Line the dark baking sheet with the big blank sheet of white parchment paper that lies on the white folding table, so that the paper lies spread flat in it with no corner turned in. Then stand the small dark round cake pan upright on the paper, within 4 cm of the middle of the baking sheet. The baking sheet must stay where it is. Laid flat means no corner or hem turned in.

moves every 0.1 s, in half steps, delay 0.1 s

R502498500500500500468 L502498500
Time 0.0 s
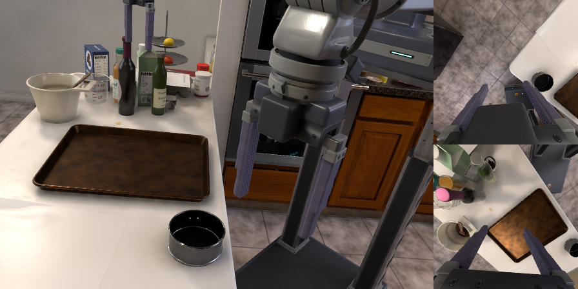C528 R453568507500600500573500432080e477505510 L524568334500600500427500568080e541505353

R503498486500494500500
R506498464500486500500
R510498437500476500500
R513498413500466500500
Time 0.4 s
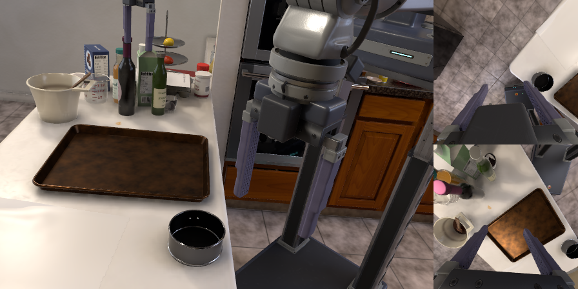C528 R454568500500600500579500439072e478505505 L524568334500600500427500568080e541505353

R516498401500462500500
R517498397500460500500
R517498397498460500500
R516498399498460500500
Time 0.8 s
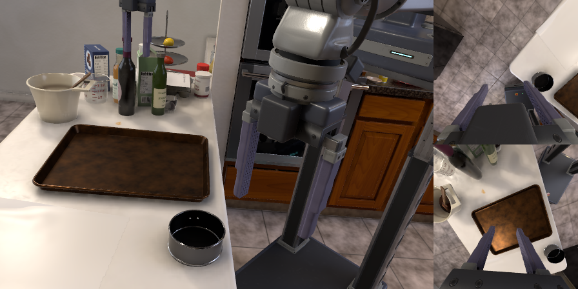C528 R457568479500600501593500463048e480505488 L524568334500600500427500568080e541505353

R516498399498460500500
R515498397500460500500
R515498397500460500500
R516498399498460500500
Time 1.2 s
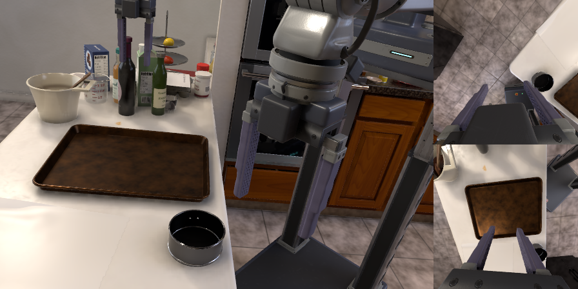C528 R460568458500600501600500491048e482505470 L524568334500600500427500568080e541505353

R516498399498460500500
R516498399498460500500
R514498399498460500500
R516498399498460500500
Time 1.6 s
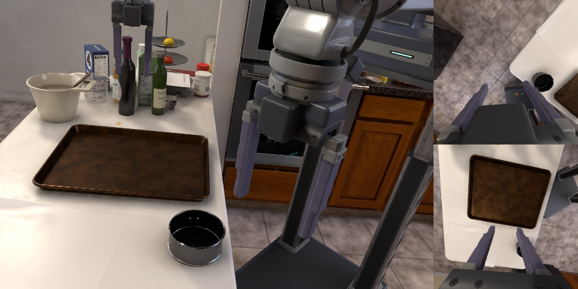C528 R463568437500600500598499520048e483505452 L524568334500600500427500568080e541505353

R516498401500460502500
R516498399500460502500
R515498407498464500500
R512498417498468500500
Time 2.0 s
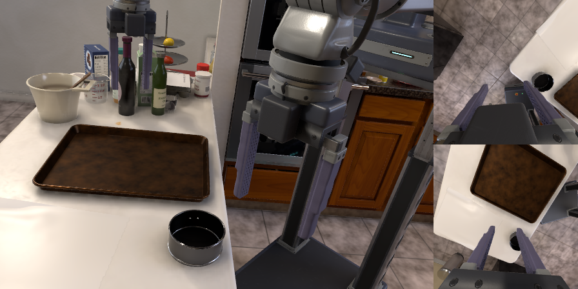C528 R466568417500600500589500546048e484505434 L524568334500600500427500568080e541505353

R511498433500474500500
R509498451500480500500
R505498470500488500500
hold
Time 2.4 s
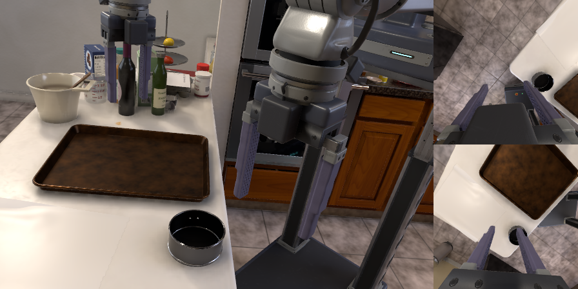C528 R467568406500600501581500559048e485505423 L524568334500600500427500568080e541505353

hold
R502498502498500500500
hold
R502498502
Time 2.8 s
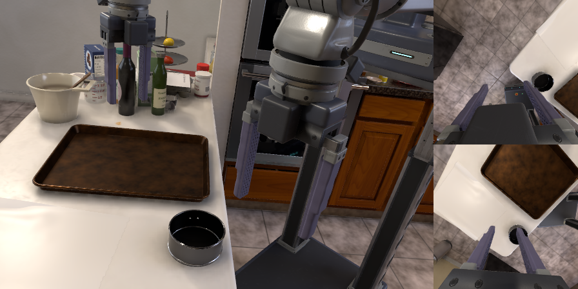C528 R467568405500600500581500559048e485505423 L524568334500600500427500568080e541505353

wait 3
R502500500 L502500500
R502506500e500510498 L502506500e500510500
R502516500e500518500 L502516500e500518500
R502526502e500528500 L500526502e500528500
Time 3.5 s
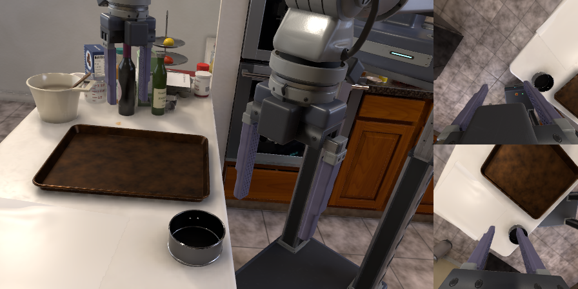C528 R467569405500600500581500559048e485507423 L524569334500600500427500568080e541507353

R502536502e500538500 L500536502e500538500
R500544502e500544500 L502544502e500544500
R500552500e500548500 L502552500e500548500
R502558500e500546498 L502558500e500546500
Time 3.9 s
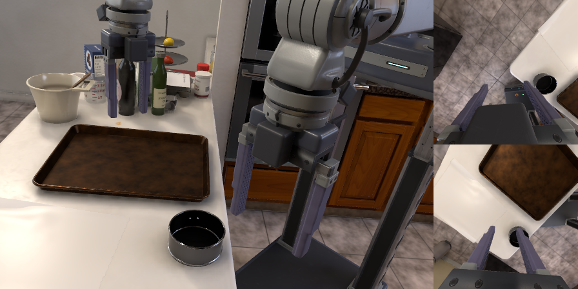C528 R467577406500600500581500559048e485516424 L524577334500600500427500568080e541516353

R502558500e500546500 L502558500e500546500
R502556502e500546500 L502556502e500546500
R502558502e500548500 L502558502e500548500
R502558502e500546500 L500558502e500546500
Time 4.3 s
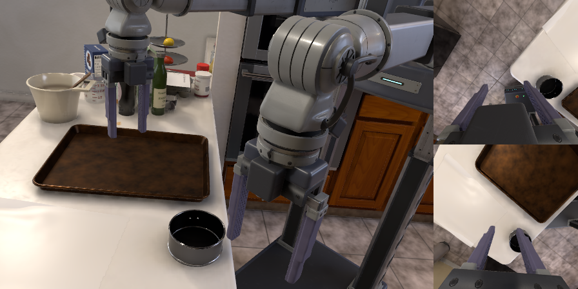C528 R467587406500600500581500559048e485526424 L524587334500600500427500568080e541526353

R502556500e500546498 L500556500e500546500
R500558500e500548498 L502556500e500548500
R500556500e500546498 L502556500e500546500
R502556502e500548500 L502556502e500548500
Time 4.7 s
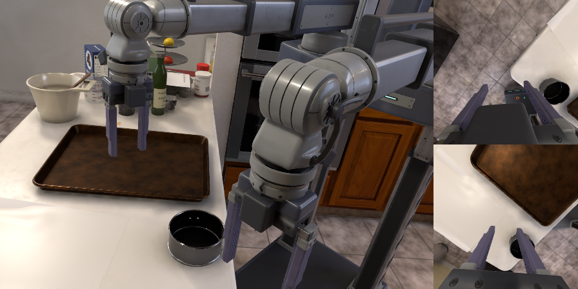C528 R467597405500600500581500559048e485535423 L524597334500600500427500568080e541535353

R502556502e500546500 L502556502e500546500
R502558502e500546500 L502558502e500546500
R500558500e500546500 L500558500e500546500
R502558500e500546498 L500558500e500546500
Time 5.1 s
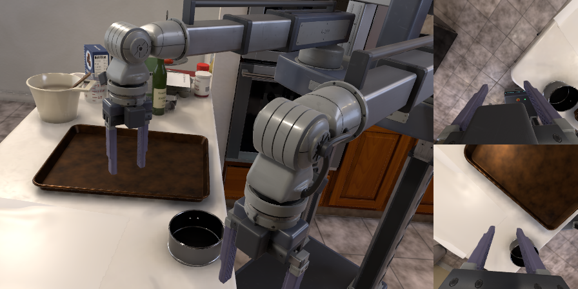C528 R467607406500600500581500559048e485545424 L524607334500600500427500568080e541545353

R502558500e500546500 L502558500e500546500
R502558502e500546500 L502558502e502546500
R500558502e500546500 L502558502e500546500
R500558502e500546500 L500558502e500546500
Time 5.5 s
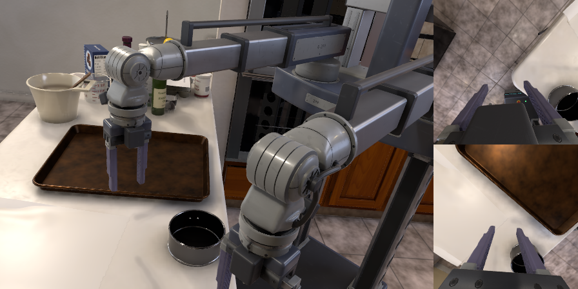C528 R467617406500600500581500559048e485556424 L524617334500600500427500568080e541556353

R502558500e500546498 L500558500e500546500
R502558500e500548498 L502558500e500548500
R502556500e500546498 L502556500e502546500
R502548500e500546500 L502548500e500546500
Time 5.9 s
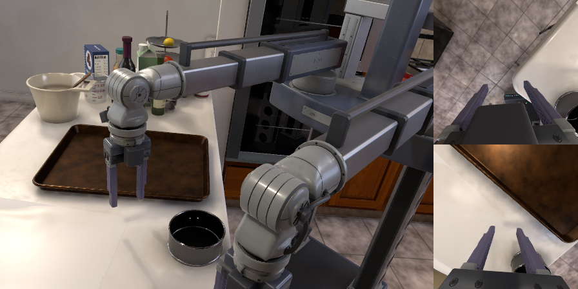C528 R467627405500600500581500559048e485565424 L524627334500600500427500568080e541565353

R502538502e500542500 L502538500e500542500
R500524500e500528500 L502524502e500528500
R500510502e500512500 L502508502e500512500
L500500502
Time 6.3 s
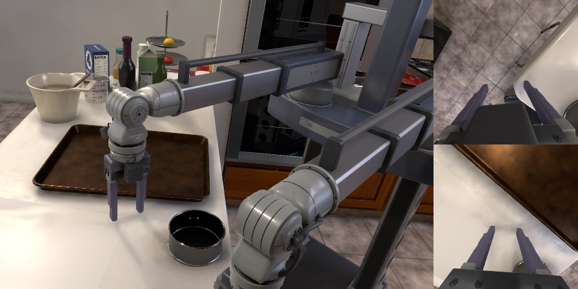C528 R467634405500600500581500559048e485572423 L524634334500600500427500568080e541572353

hold
R502496500
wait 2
L502498500
R500498500
R500502500 L502500500
R502504502 L502504500
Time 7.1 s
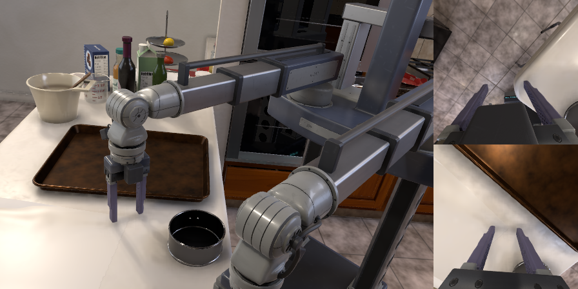C528 R467635405500600500581500559048e485572423 L524635334500600500427500568080e541572353

R502506502 L500506500
R502506502 L500506502
R500506500 L500506502
R500504500 L502504502
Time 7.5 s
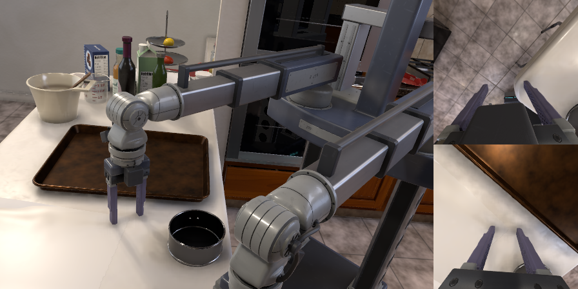C528 R467636406500600500581500559048e485574424 L523636334500600500427500568080e541574353

R502502500 L502502500
R502498500 L500498500
hold
hold
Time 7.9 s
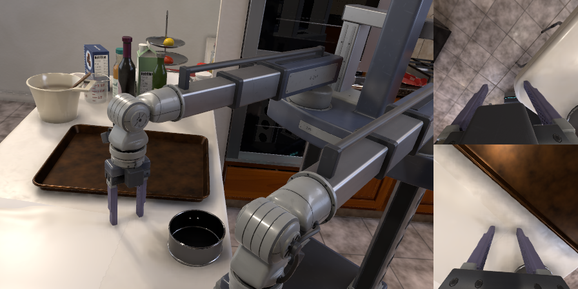C528 R467637406500600500581501559048e485574424 L523637334500600500427500568080e541574353

hold
hold
R500498500500500500494
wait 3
R502498502500500498493
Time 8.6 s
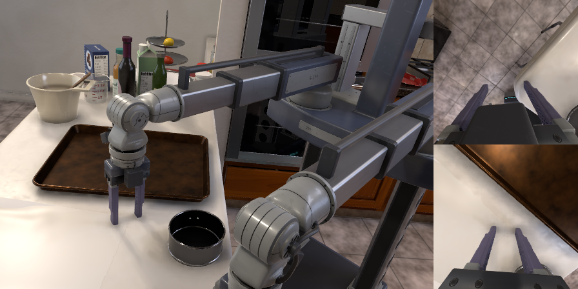C528 R467637405499600500581501559042e485574424 L523637334500600500427500568080e541574353

hold
hold
hold
R502498500500500500494
hold
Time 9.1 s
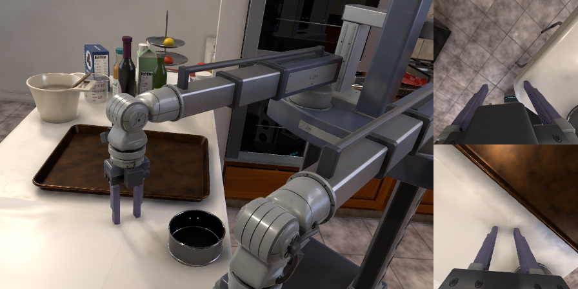C528 R467637405500600500581500559032e485574424 L523637334500600500427500568080e541574353

hold
hold
R500498502500500498492
hold
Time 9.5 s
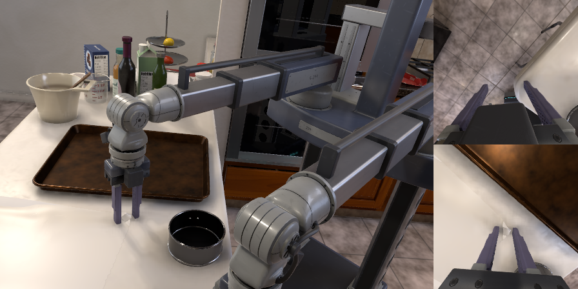C528 R467637405500600499581500559022e485574424 L523637334500600500427500568080e541574353

hold
R502498500
R502498500500500500495
hold
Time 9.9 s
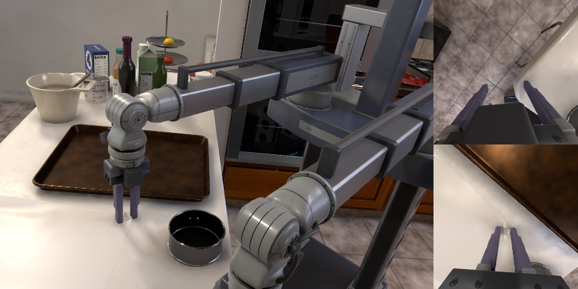C528 R467637405500600499581500559017e485574424 L524637334500600500427500568080e541574353

hold
hold
R502498502500500500493
hold
hold
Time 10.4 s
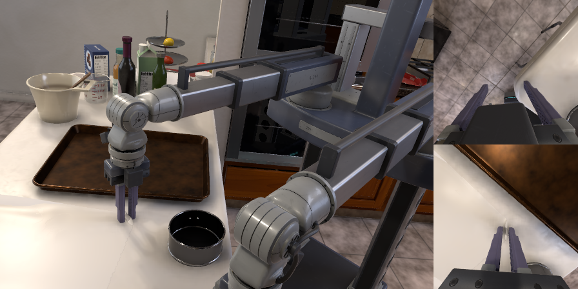C528 R467637406500600499581501559010e485574424 L523637334500600500427500568080e541574353

hold
R500498500500500498490
hold
hold
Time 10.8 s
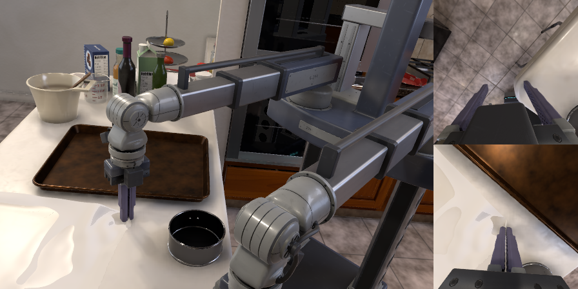C528 R467637405500600500581500559002e485574424 L524637334500600500427500568080e541574353

hold
hold
hold
hold
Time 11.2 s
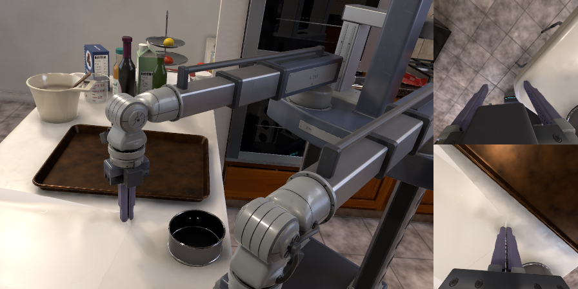C528 R467637406500600500581500559002e485574424 L524637334500600500427500568080e541574353

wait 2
R502494500 L500494500
R502482500e502484500 L500482500e500484500
R502464500e502468498 L502464502e500468500
R500448502e500456500 L502448502e502456500
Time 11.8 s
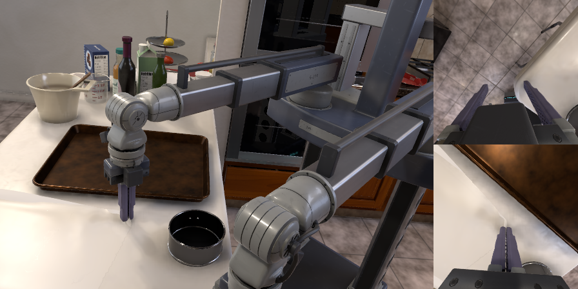C528 R467635405501600500581500559002e485571424 L523635334500600500427500568080e541571353

R500446502e500452500 L502446502e500452500
R500452502e502454500 L500452500e500454500
R502468500e502470498 L502468500e500470500
hold
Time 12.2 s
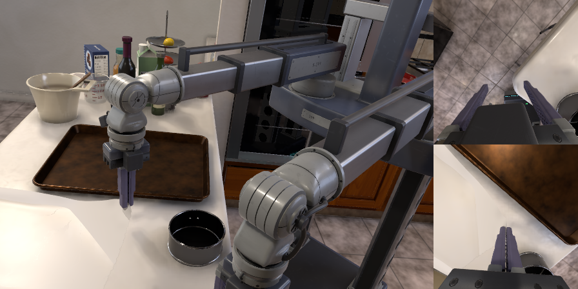C528 R467625406501600500581500559002e485562424 L523625334500600500427500568080e541562353

hold
hold
hold
hold
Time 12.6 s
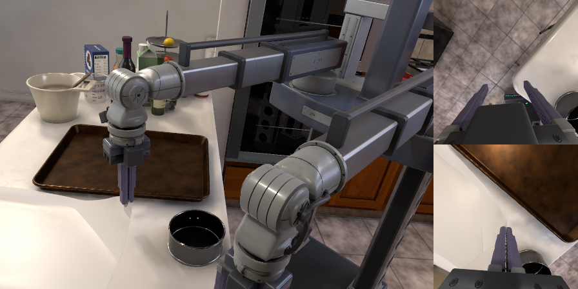C528 R467625405500600500581500559002e485562424 L524625334500600500427500568080e541562353

hold
hold
R500496502496500509500
R498496502490500516500
R500492500485500523500
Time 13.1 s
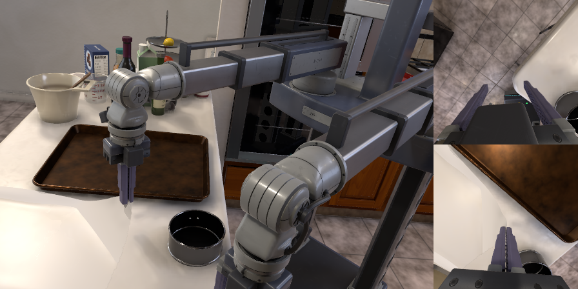C528 R467625405497600498581504559002e488562426 L524625334500600500427500568080e541562353

R496486499479500530500
R496480501476500534500
R496474501476500534500
R495468503477500532500
